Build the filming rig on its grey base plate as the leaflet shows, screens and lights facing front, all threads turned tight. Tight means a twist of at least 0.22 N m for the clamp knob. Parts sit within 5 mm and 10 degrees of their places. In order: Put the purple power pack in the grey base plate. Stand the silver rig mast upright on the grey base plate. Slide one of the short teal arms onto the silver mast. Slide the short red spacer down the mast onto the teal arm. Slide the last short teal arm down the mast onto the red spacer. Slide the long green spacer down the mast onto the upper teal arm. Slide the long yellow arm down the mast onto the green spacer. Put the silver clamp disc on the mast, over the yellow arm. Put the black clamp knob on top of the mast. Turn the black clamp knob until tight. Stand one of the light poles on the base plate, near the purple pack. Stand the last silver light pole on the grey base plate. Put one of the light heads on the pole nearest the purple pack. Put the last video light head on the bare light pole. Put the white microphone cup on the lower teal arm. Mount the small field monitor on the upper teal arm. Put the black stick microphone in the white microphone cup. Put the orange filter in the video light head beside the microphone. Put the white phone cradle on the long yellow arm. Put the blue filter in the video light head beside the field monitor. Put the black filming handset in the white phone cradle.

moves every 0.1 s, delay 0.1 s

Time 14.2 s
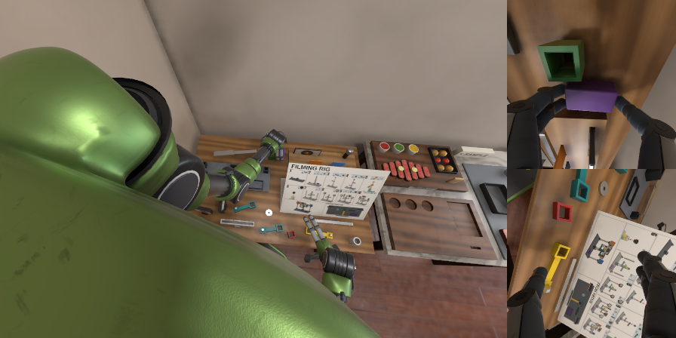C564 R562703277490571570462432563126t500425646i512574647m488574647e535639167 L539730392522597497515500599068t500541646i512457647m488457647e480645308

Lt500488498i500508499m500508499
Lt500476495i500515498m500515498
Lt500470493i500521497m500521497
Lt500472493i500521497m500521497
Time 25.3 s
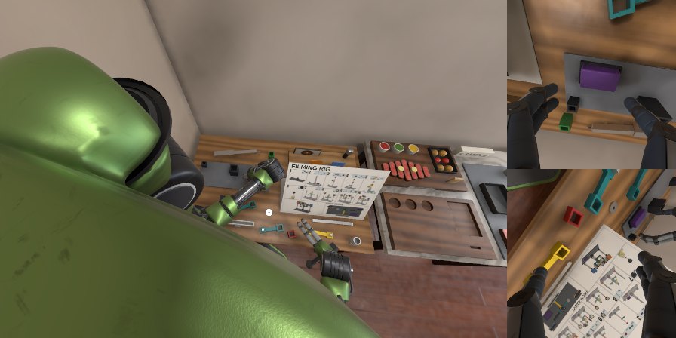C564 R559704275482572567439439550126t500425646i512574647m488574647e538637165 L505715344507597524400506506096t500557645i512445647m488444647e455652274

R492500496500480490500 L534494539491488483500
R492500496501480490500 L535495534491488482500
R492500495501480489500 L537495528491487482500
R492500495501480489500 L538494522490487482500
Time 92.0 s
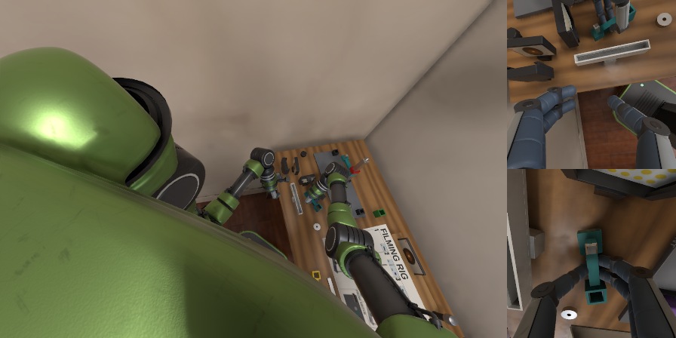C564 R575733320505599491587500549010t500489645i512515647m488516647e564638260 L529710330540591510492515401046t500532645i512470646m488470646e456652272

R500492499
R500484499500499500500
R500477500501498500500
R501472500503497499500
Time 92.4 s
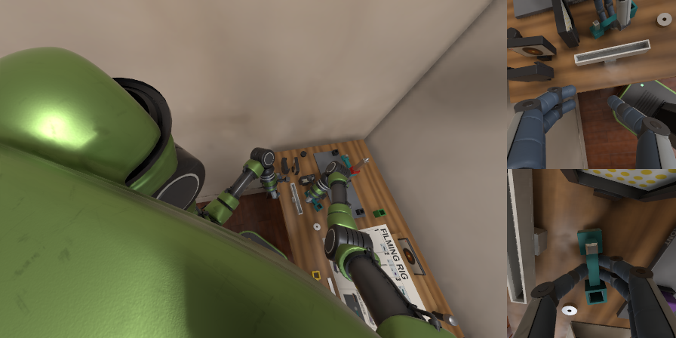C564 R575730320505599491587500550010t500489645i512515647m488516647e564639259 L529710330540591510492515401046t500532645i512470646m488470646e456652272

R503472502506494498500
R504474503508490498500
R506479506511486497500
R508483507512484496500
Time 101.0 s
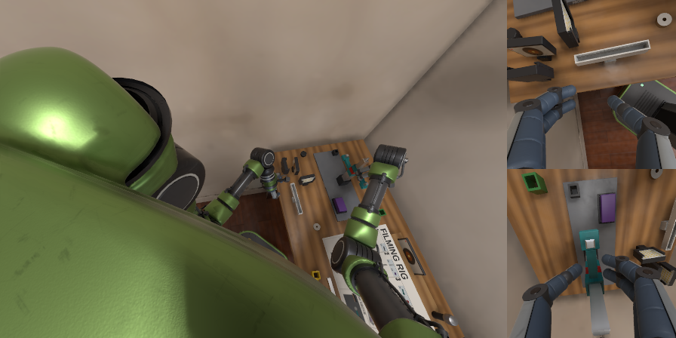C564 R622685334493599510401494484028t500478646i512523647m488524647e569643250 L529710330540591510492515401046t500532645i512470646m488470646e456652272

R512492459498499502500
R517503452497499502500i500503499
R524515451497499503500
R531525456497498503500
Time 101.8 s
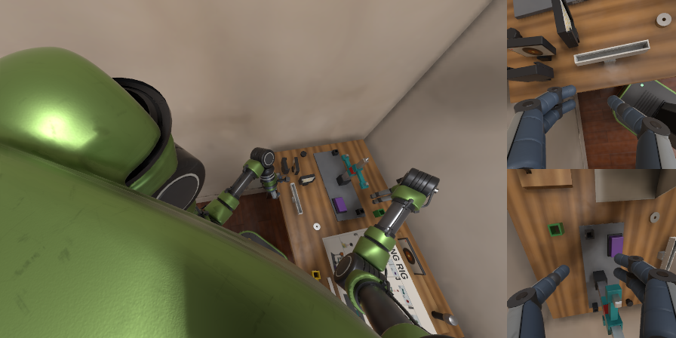C564 R638691309486599503403487481064t500459646i512540646m488540647e572646239 L529710330540591510492515401046t500532645i512470646m488470646e456652273

R544547488496498503500
R540545491496498503500
R532537493497498502500
R524528495498499502500
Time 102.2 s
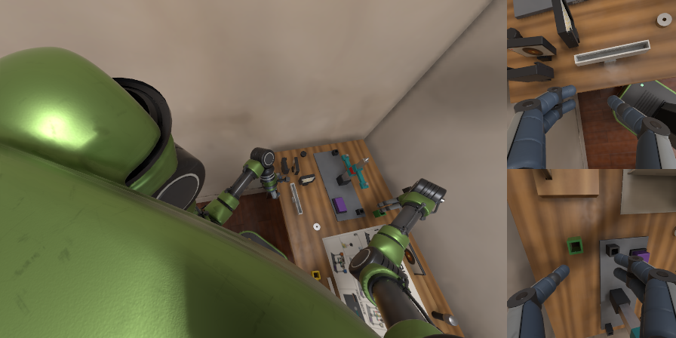C564 R653707304482598498404481480064t500459646i512540646m488540647e582641244 L529710330540591510492515401046t500532645i512470646m488470646e455652272

R515518497
R508510498
hold
R501500499
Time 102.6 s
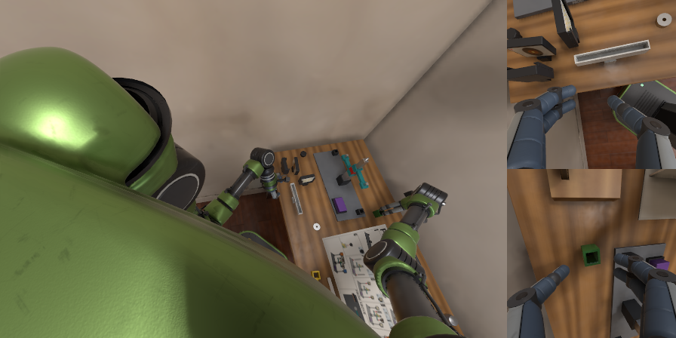C564 R660715303479598496405479479064t500459646i512540646m488540647e590636247 L528710330540591510492515401046t500532645i512470646m488470646e455652272

hold
hold
hold
R496510500t500505500i500495500m500495500
R492520499
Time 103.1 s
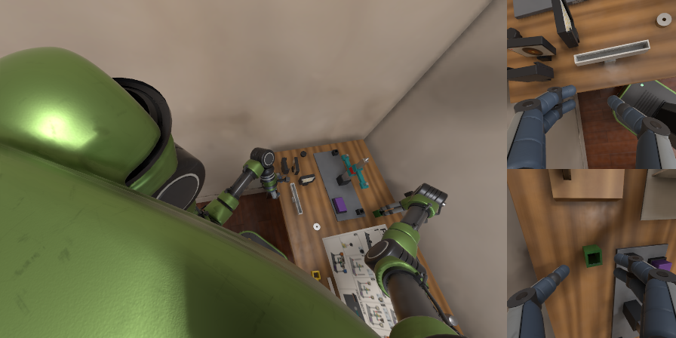C564 R660716303480598496404479479064t500459646i512540646m488540647e590636247 L528710330540591510492515401046t500532645i512470646m488470646e455652272

R490526499499500500500t500505500m500495500
R491525499t500505500i500495500m500495500
R494520499t500505500i500495500m500495500
R495515499t500505500i500495500m500495500
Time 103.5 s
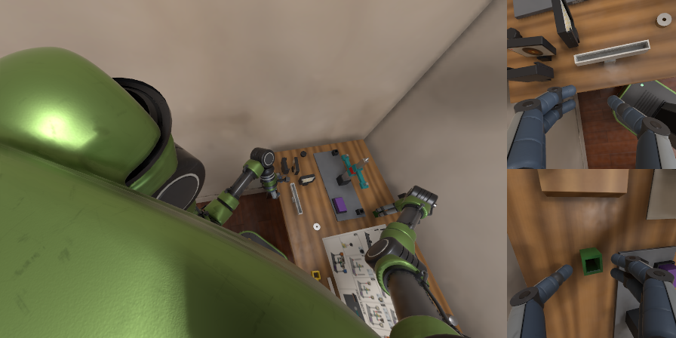C564 R658722303480598495404479479055t500464646i512536646m488535647e591635249 L528710330540591510492515401046t500532645i512470646m488470646e455652272

R497509499t500505500i500495500m500495500
R498505499t500505500i500495500m500495500
Rt500505500i500495500m500495500
Rt500505500i500495500m500495500
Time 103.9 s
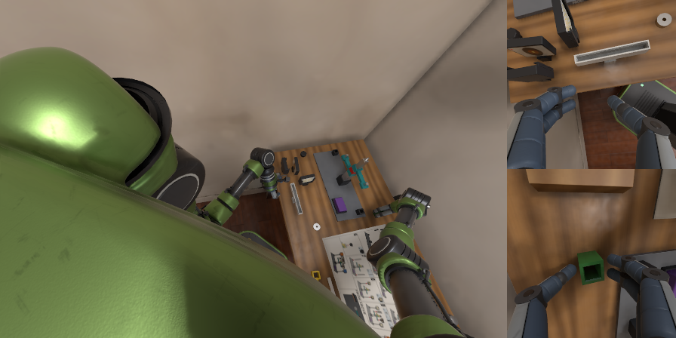C564 R657728302480598495404479479042t500470646i512530646m488529647e591634250 L528710330540591510492515401046t500532645i512470646m488470646e455652272

Rt500505500i500495500m500495500
Rt500505500i500496500m500495500
Rt500505500i500496500m500495500
Rt500501500i500496500m500499500
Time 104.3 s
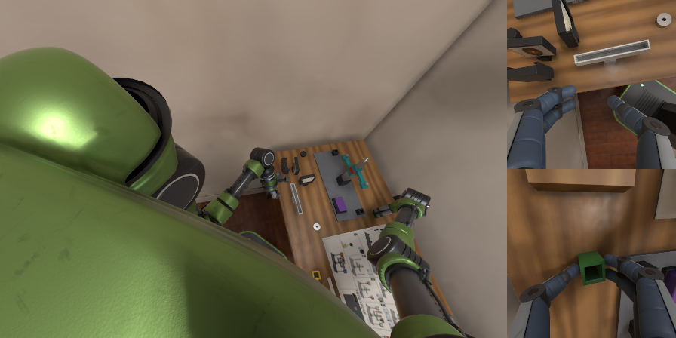C564 R657728302480598495404479479031t500476646i512524646m488524647e592634250 L528710330540591510492515401046t500532645i512470646m488470646e455652272

Rt500505499i500497500m500496499
Rt500515494i500490497m500488496
Rt500525489i500483494m500481493
Rt500526488i500480493m500478492
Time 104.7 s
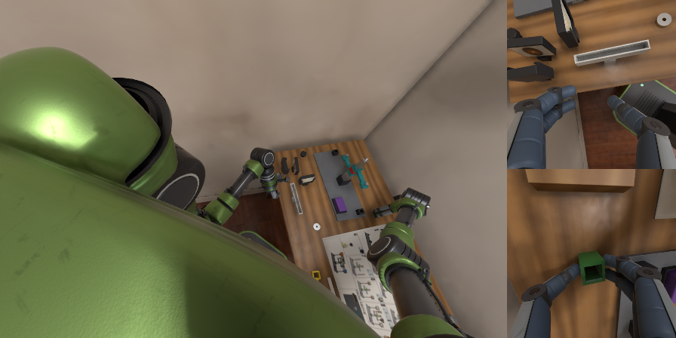C564 R657728302480598495404479479030t500476646i512523647m488523647e592634250 L528710330540591510492515401046t500532645i512470646m488470646e455652272

Ri500480493
R499498499m500478492
R499492499
R499485500
R498475502
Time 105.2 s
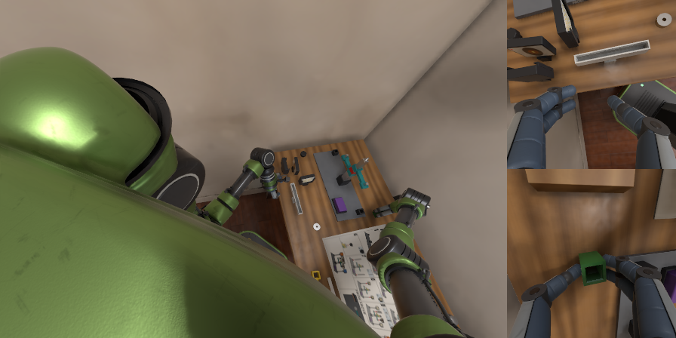C564 R657728302480598495404479479026t500479644i512523646m488522647e591634250 L528710330540591510492515401046t500532645i512470646m488470646e455652272

R497467504
R495460509
R493455516
R490450523499500500500
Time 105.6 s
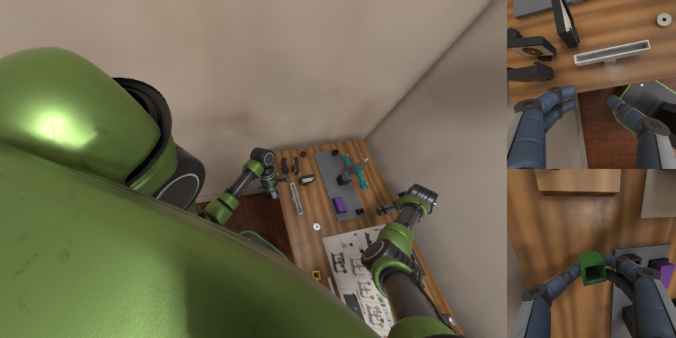C564 R656720303480598495404479479026t500479644i512523646m488522647e588637247 L528710330540591510492515401046t500532645i512470646m488470646e455652272

R488448527
R485446531
R483446532
R482446533499500500500
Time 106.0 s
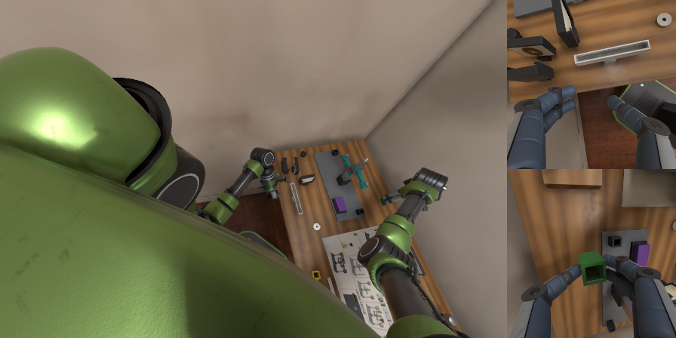C564 R653701313480598494404480480026t500479644i512523646m488522647e586636251 L528710330540591510492515401046t500532645i512470646m488470646e455652272

R481446533
R479447532499501500500
R477447532
R475447531500501500500t500524490i500479492
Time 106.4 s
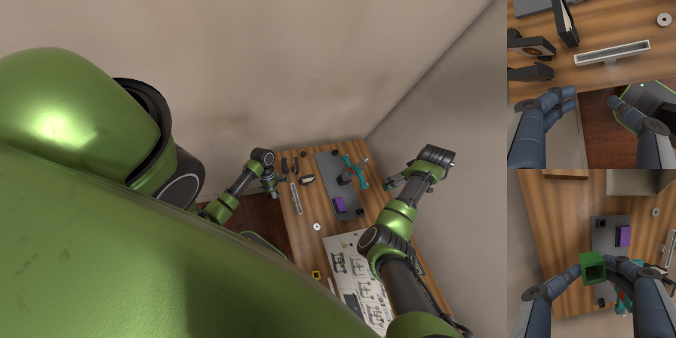C564 R647682324481598494404480480026t500479644i512523646m488522647e586633258 L528710330540591510492515401046t500532645i512470646m488470646e455652272

R474448530500501500500
R471450530
R467454529501501500500
R463460529501502500500
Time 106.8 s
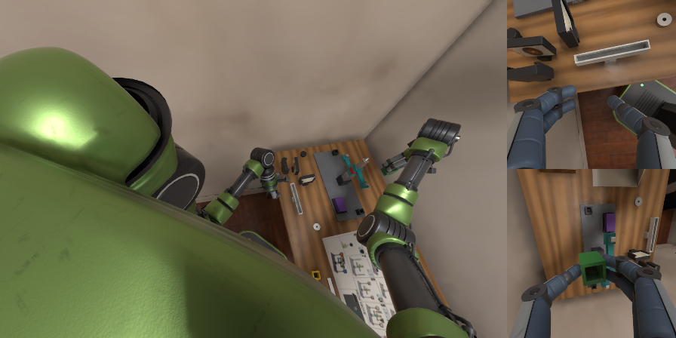C564 R639667334481598494404480481026t500479644i512523646m488522646e585628266 L528710330540591510492515401046t500532645i512470646m488470646e455652272

R461468528501502501500
R462480525501502501500
R466491521
R475501514
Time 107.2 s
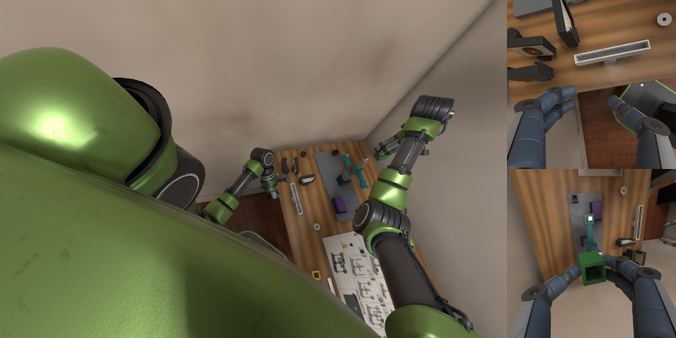C564 R625653345480598496404480483026t500479645i512523646m488522646e581624273 L529710330540591510492515401046t500532645i512470646m488470646e456652272

R483505508500501501500
R491506504
R495504501
hold
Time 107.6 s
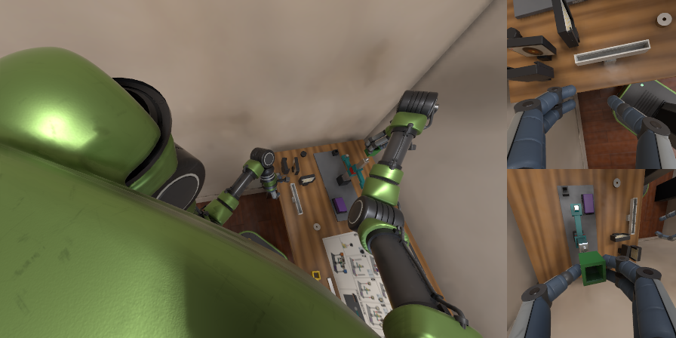C564 R618654349480598496403479484026t500479645i512523646m488522646e578624275 L529710330540591510492515401046t500532645i512470646m488470646e456652272

R499500499
hold
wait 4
R503504491501500499500
R506509485501499499500
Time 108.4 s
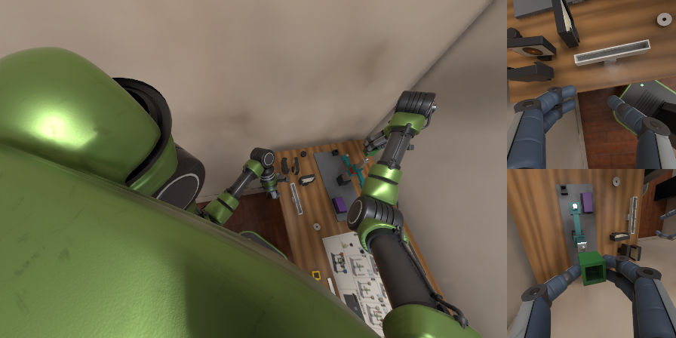C564 R618655350480598496403479484026t500479645i512523646m488522646e578624275 L529710330540591510492515401046t500532645i512470646m488470646e455652272

R506514485
R503515491
R500514496
R499513499
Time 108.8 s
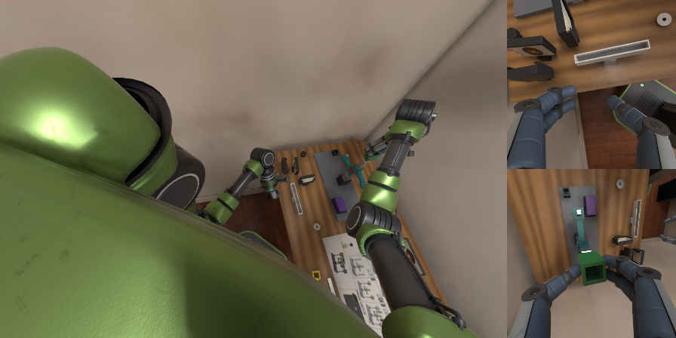C564 R620659346480598497403480483026t500479645i512523646m488522646e577627271 L529710330540591510492515401046t500532645i512470646m488470646e455652272

R499511499
R499513499
R500523499
R500534499
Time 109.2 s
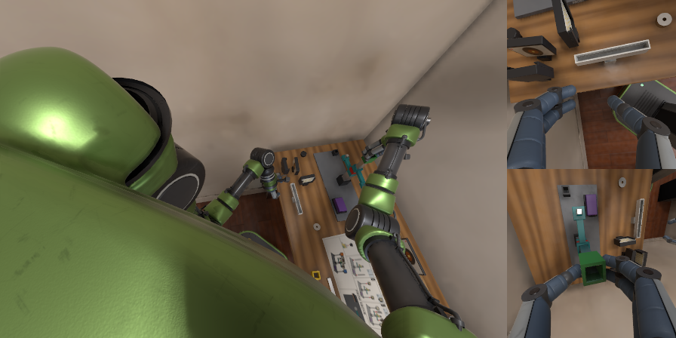C564 R620663346480598497403480483026t500479645i512523646m488522646e577628270 L529710330540591510492515401046t500532645i512470646m488470646e456652272

R500539499
R500536499
R499526499
R499516498
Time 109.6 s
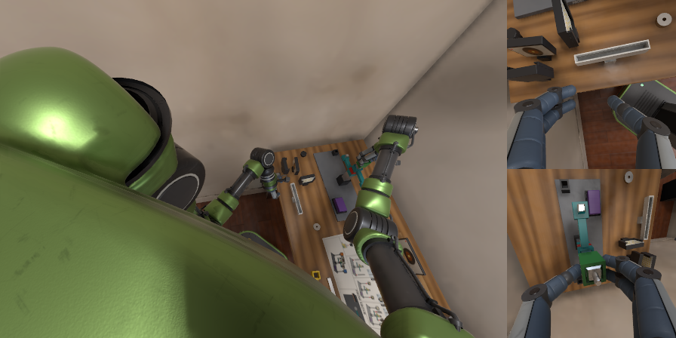C564 R620674346480598496403480483026t500479645i512523646m488522646e576630268 L529710330540591510492515401046t500532645i512470646m488470646e456652272

hold
hold
hold
R500500499t500512496i500489496m500488496
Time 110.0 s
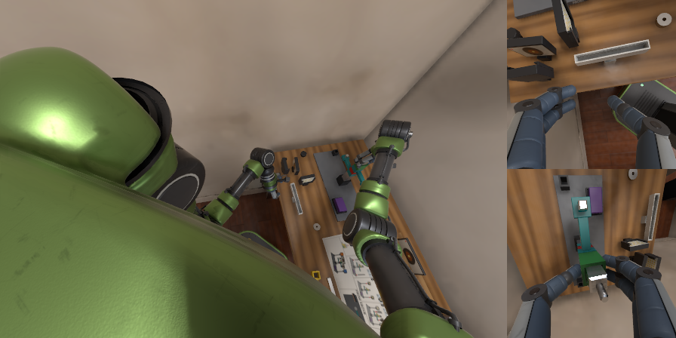C564 R620679346480598497403480483026t500479644i512522646m488522646e576630268 L529710330540591510492515401046t500532645i512470646m488470646e456652272

Rt500501500i500499500m500499500
Rt500499500i500501500m500501500
R500499499t500498500i500503500m500503500
R499494498t500497500i500503500m500503500
R499487498t500491500i500508500m500508500
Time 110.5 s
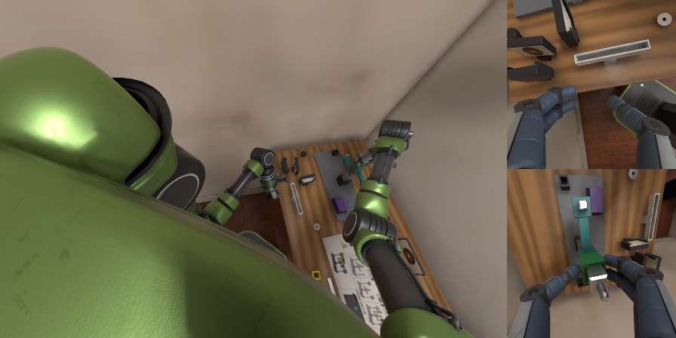C564 R620679346480598497403480483031t500477645i512525646m488525647e576630268 L529710330540591510492515401046t500532645i512470646m488470646e456652272

R499479498t500482500i500515500m500515500
R498474497500501500500t500476500i500522500m500522500
R497472491500503501500t500473500i500527500m500526499
R494474483501506502500t500473500i500525500m500528499
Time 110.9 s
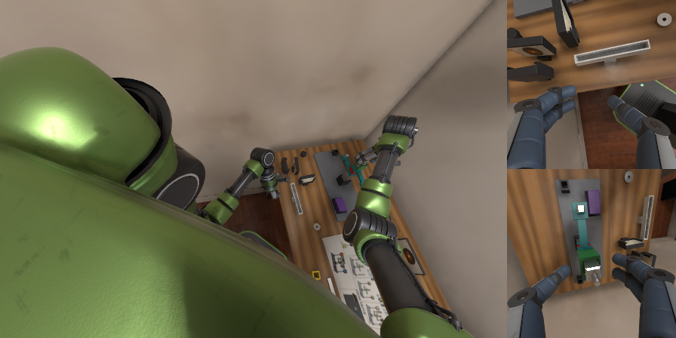C564 R620672346480598497403480484067t500457645i512542647m488541647e576630268 L529710330540591510492515401046t500532645i512470646m488470646e456652272

R490478473501509503500t500472500i500528500m500528500
R487482464501512504500m500520500
R484487458501513505500
R483491456501514506500
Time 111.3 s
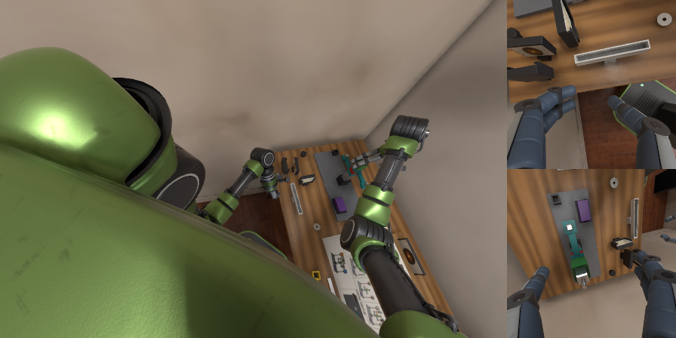C564 R616665336477597501403477494126t500426646i512573647m488573647e575634263 L529710330540591510492515401046t500532645i512470646m488470646e456652272

R483494460501512505500
R486496467500510504500
R491497479500506503500
hold
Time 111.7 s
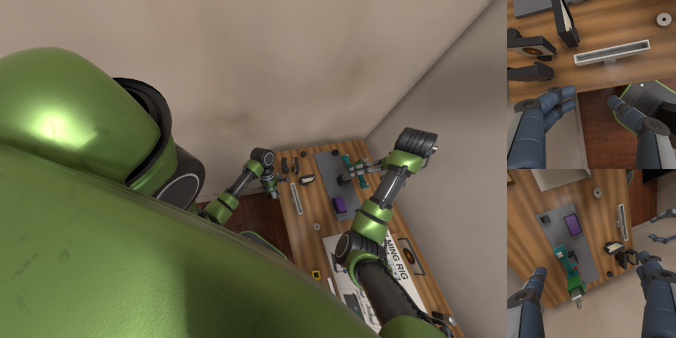C564 R611663324472596506404472508126t500425645i512574647m488574647e572640254 L529710330540591510492515401046t500532645i512470646m488470646e456652273

hold
hold
L500499499
R499494499e500495501 L500494499e500495500
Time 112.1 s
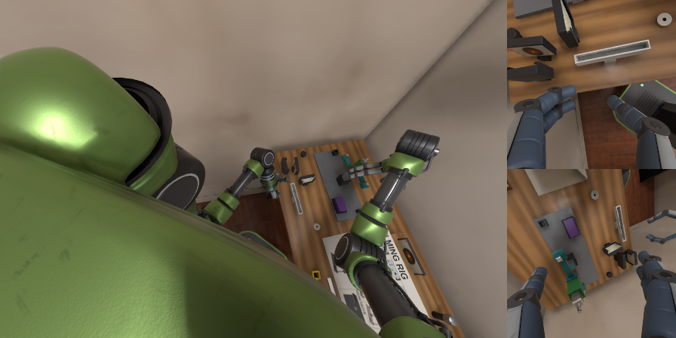C564 R610663323471596506405471509126t500425645i512574647m488574647e571641252 L529710330540591510492515401046t500532645i512470646m488470646e456652272

R499486499e500487501 L500486499e500487500
R499477499e501478502 L499477499e500479500
R499470499e501473502 L499471499e500475500
R499468499e501472502 L499469499e500474500
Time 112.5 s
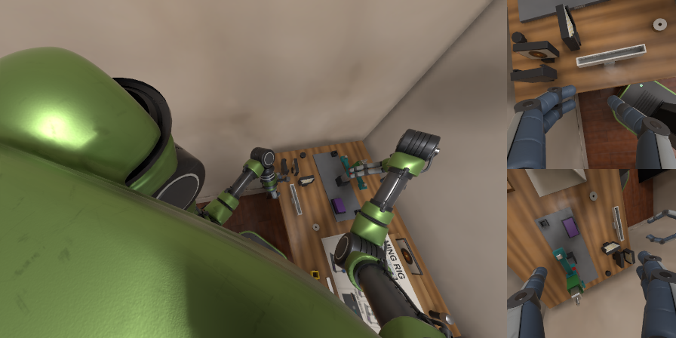C564 R610662323471596506405471509126t500425645i512574647m488574647e571641252 L529709330540591510492515401046t500532645i512470646m488470646e456652272

R499470499e501473502 L500471499e500474501
R500474499e501474501 L500474499e501474501
R500480499e500475499 L500479499e501474501
Re499483499 Le501482501
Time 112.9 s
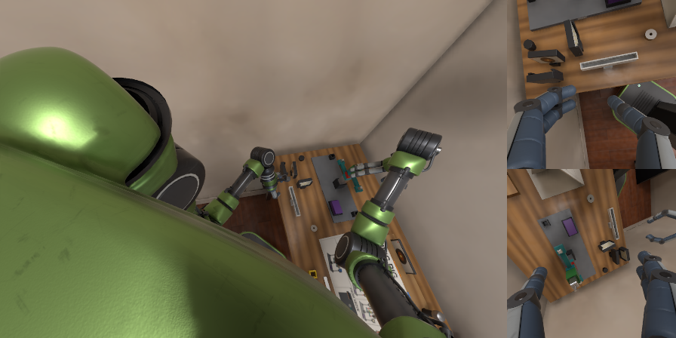C564 R610661323471596506405471509126t500425645i512574647m488574647e571642253 L529708330540591510492515401046t500532645i512470646m488470646e456653272

hold
hold
hold
R504502492500504501500
R510507483500509501500
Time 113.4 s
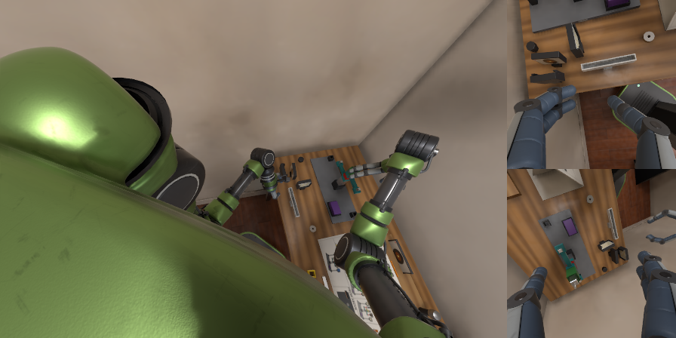C564 R610663323471596506405471509126t500425645i512574647m488574647e571641252 L529710330540591510492515401046t500532645i512470646m488470646e456652272

R516513472500514502500
R521517464500518502500
R525520459499520503500
R527522455499522503500
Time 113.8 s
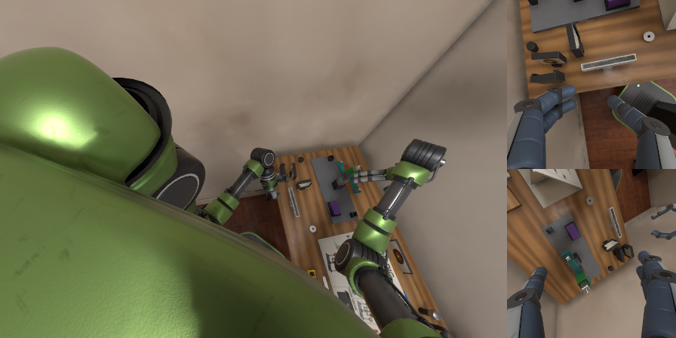C564 R615667315470595510408469522126t500425645i512574647m488574647e572643247 L529710330540591510492515401046t500532645i512470646m488470646e456652272

R528523454499523504500
R528523454499523504500
R528523454499523503500
R527523454499523503500
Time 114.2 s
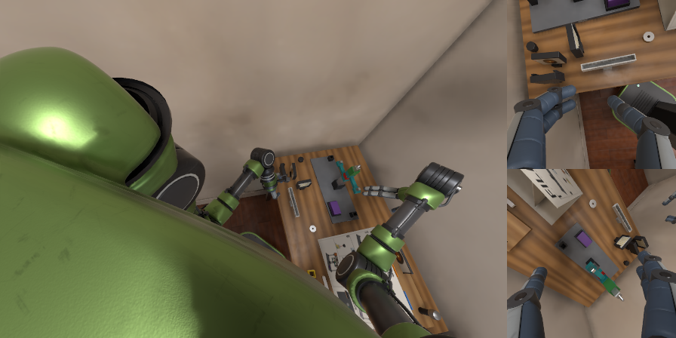C564 R623674302470594517417465543126t500425645i512574647m488574647e572646238 L529710330540591510492515401046t500532645i512470646m488470646e456652273

R526523454499523503500
R526523454499523503500
R525525454499523503500
R523526454499523503500
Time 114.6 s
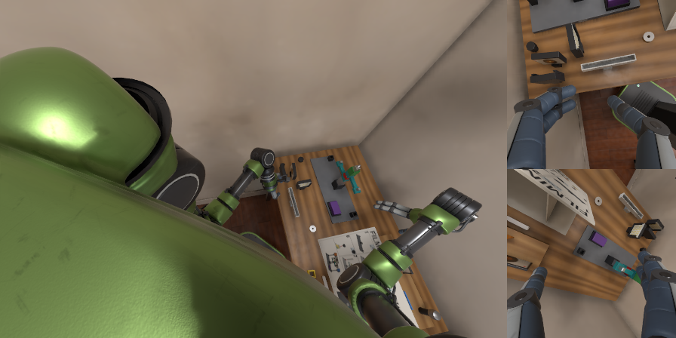C564 R633682287471593524433462564126t500425645i512574647m488574647e572647231 L529710330540591510492515401046t500532645i512470646m488470646e456652273

R520527455499523503500
R518529455499523503500
R516530456499523503500
R516530456499523503500
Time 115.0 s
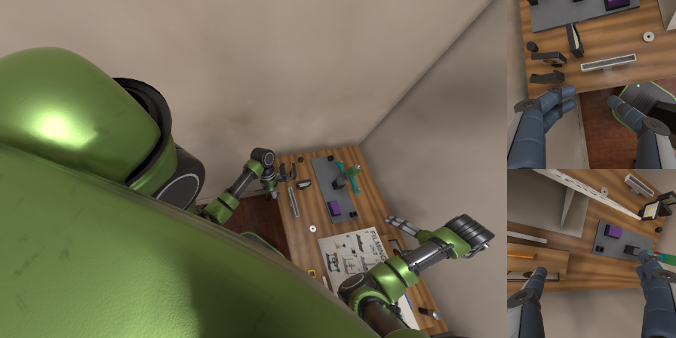C564 R642693269476592532458460582126t500425645i512574647m488574647e572648226 L529710330540591510492515401046t500532645i512470646m488470646e455652273

R515530456499523503500
R515530455499523503500
R515531456499523503500
R515530456499523503500
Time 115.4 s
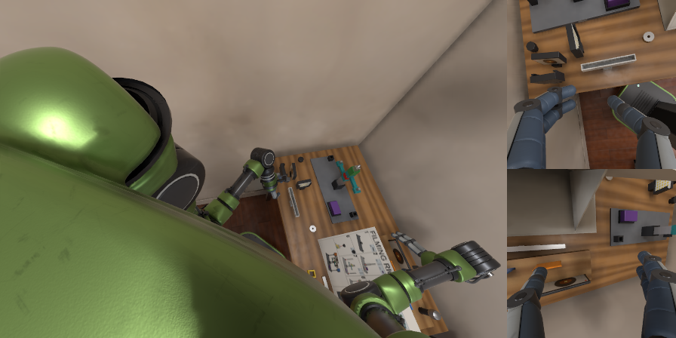C564 R648704254481591537484460590126t500425645i512574647m488574647e573649222 L529710330540591510492515401046t500532645i512470646m488470646e456652273

R515529456499523503500
R514527455499523503500
R513524453499523503500
R512520452499523503500
